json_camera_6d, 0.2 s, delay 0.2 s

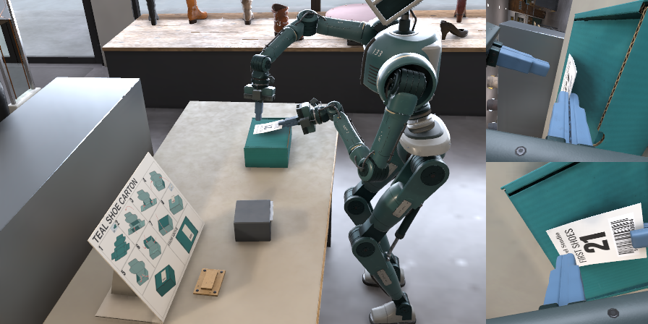R 60 -173 2070, -3 94 35, 95 14 -27, 0. L 150 -146 2060, -94 21 28, 32 83 46, 0. Base. Camera 1060, -7 -85 -52
{"right": {"position": [0.060, -0.173, 2.070], "rotation": [0.303, -0.326, 0.896, 0.952, 0.137, -0.272], "gripper": 0.000}, "left": {"position": [0.150, -0.146, 2.060], "rotation": [0.134, -0.516, 0.846, 0.322, 0.830, 0.455], "gripper": 0.000}, "base": [0.000, 0.000, 0.000]}

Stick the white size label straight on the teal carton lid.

{"right": {"position": [0.064, -0.141, 2.079], "rotation": [0.303, -0.325, 0.896, 0.952, 0.138, -0.272], "gripper": 0.000}, "left": {"position": [0.152, -0.142, 2.063], "rotation": [0.134, -0.516, 0.846, 0.322, 0.830, 0.455], "gripper": 0.000}, "base": [0.000, 0.000, 0.000]}
